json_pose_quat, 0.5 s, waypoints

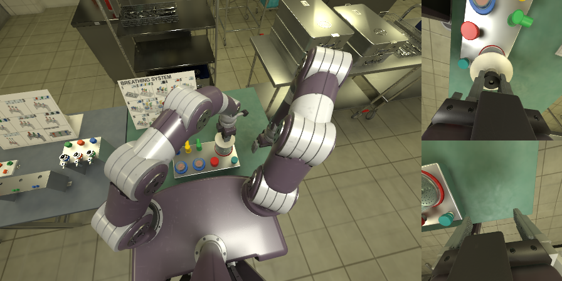R 295 -343 144, 0 -1 -100, 0 -100 1, 94. L 376 -162 190, 0 0 -100, 99 11 0, 32. Base. Camera 5 -15 884, 46 -9 -88, -20 -98 0
{"right": {"position": [0.295, -0.343, 0.144], "rotation": [0.005, 1.000, -0.002, 0.002], "gripper": 0.094}, "left": {"position": [0.376, -0.162, 0.190], "rotation": [0.001, 0.665, 0.747, -0.002], "gripper": 0.032}, "base": [0.000, 0.000, 0.000]}

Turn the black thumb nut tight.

{"right": {"position": [0.296, -0.343, 0.144], "rotation": [0.004, 1.000, 0.003, 0.003]}, "left": {"position": [0.376, -0.163, 0.190], "rotation": [0.004, 0.933, 0.361, 0.000], "gripper": 0.022}}
